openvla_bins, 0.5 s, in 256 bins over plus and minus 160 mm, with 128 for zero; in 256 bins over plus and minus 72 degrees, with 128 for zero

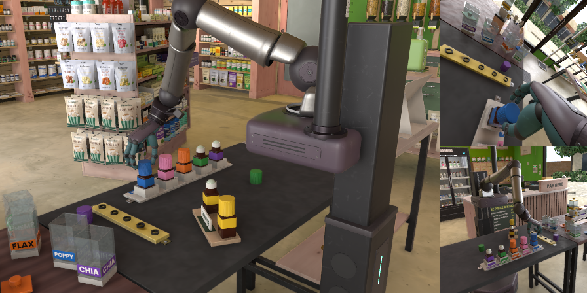R -247 52 1371, -1 95 31, -81 17 -56, 50, tips 15 14 124, 24 79 125, 6 79 125, -10 40 66, -22 39 60. Base. Camera 582, 0 -95 -30

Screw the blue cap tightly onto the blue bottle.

129 128 128 128 41 99 132 128 128 128 128 128 128 128 128 128 128 128 128 128 128 128 128 128 128
